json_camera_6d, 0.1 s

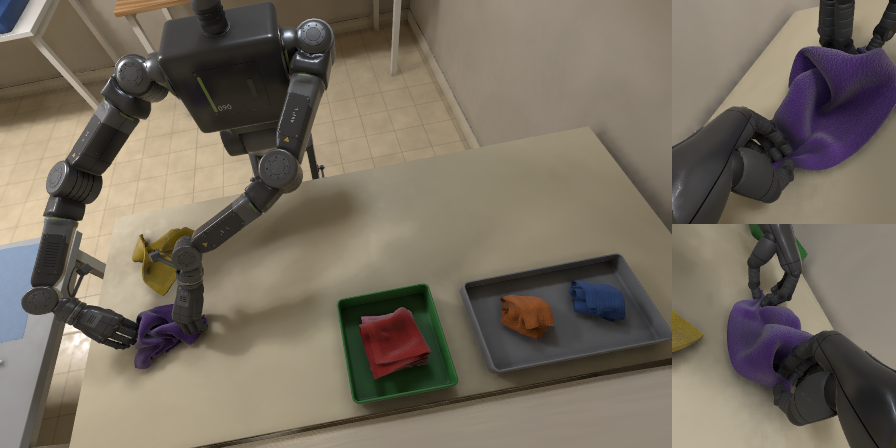R -561 294 930, 31 54 78, 89 14 -44, 4, tips 17 44 120, 20 61 124, 4 63 123, -12 65 122, -28 67 109. L -388 259 931, 8 54 84, 25 -82 51, 4, tips 17 -44 118, 21 -62 123, 4 -64 123, -13 -66 122, -28 -68 109. Base. Camera 910, -10 -49 -87
{"right": {"position": [-0.561, 0.294, 0.930], "rotation": [0.346, -0.831, 0.436, 0.886, 0.137, -0.443], "gripper": 0.004, "thumb": [0.017, 0.044, 0.120], "index": [0.020, 0.061, 0.124], "middle": [0.004, 0.063, 0.123], "ring": [-0.012, 0.065, 0.122], "little": [-0.028, 0.067, 0.109]}, "left": {"position": [-0.388, 0.259, 0.931], "rotation": [-0.964, -0.169, 0.205, 0.252, -0.824, 0.507], "gripper": 0.004, "thumb": [0.017, -0.044, 0.118], "index": [0.021, -0.062, 0.123], "middle": [0.004, -0.064, 0.123], "ring": [-0.013, -0.066, 0.122], "little": [-0.028, -0.068, 0.109]}, "base": [0.000, 0.000, 0.000]}

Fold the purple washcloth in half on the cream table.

{"right": {"position": [-0.559, 0.296, 0.933], "rotation": [0.346, -0.831, 0.436, 0.888, 0.141, -0.437], "gripper": 0.000, "thumb": [0.018, 0.055, 0.116], "index": [0.020, 0.051, 0.120], "middle": [0.004, 0.060, 0.122], "ring": [-0.012, 0.060, 0.122], "little": [-0.028, 0.062, 0.109]}, "left": {"position": [-0.387, 0.262, 0.933], "rotation": [-0.964, -0.168, 0.206, 0.252, -0.826, 0.504], "gripper": 0.000, "thumb": [0.018, -0.053, 0.115], "index": [0.020, -0.051, 0.120], "middle": [0.004, -0.059, 0.122], "ring": [-0.013, -0.061, 0.122], "little": [-0.028, -0.063, 0.109]}, "base": [0.000, 0.000, 0.000]}
